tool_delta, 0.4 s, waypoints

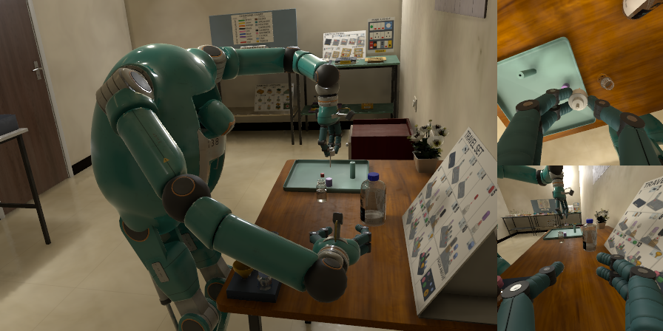R 168 474 838, 32 15 94, 95 1 -32, 48, tips 0 -33 145, 12 32 147, -12 32 146. L 221 440 1306, 1 100 -1, -60 0 -80, 18, tips 0 17 145, 12 -19 147, -12 -17 146. Base. Camera 587, -3 34 94, 100 8 0

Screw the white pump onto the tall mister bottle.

R500500500500500500501t500500500i500501500m500501500 L492573505499500483485t500482492i500516494m500513495 B500500500
